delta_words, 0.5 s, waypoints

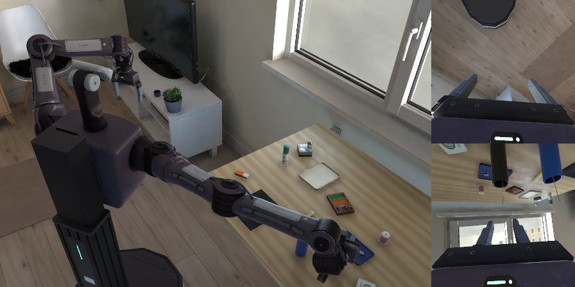R 381 1004 799, 47 44 76, -85 0 52, 40. L -402 961 1553, 0 100 0, -92 0 40, 110. Base. Camera 1976, -1 62 78, 100 1 0

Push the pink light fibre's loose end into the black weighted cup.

R left 26 up 45 near 42 tipaway 0 L right 0 tipaway 0 B500500500
